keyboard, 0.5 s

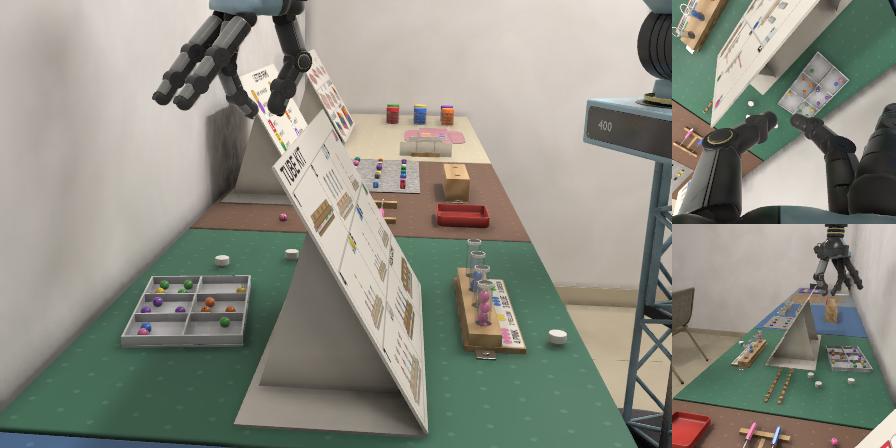R -94 114 1005, 2 100 1, -80 3 -60, 16, tips 0 -21 176, 30 125 157, 0 18 178, -30 125 157. Base. Camera 402, 0 27 96, 100 -1 0

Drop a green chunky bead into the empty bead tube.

> a51 f114 s44 e2
